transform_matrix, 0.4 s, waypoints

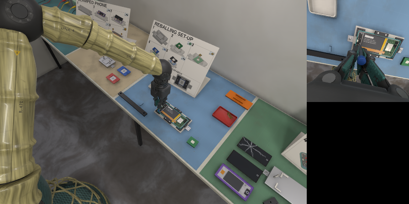R 718 -337 93, 0 0 -100, -37 -93 0, 8. Base. Camera 218 -550 856, 52 26 -81, 44 -90 -1
matrix: 0.929 -0.369 -0.004 0.718 -0.369 -0.929 -0.002 -0.337 -0.003 0.003 -1.000 0.093; gripper: 0.008
base: 0.000 0.000 0.000

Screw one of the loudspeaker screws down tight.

matrix: 0.941 -0.338 -0.002 0.718 -0.338 -0.941 -0.003 -0.338 -0.001 0.003 -1.000 0.096; gripper: 0.007
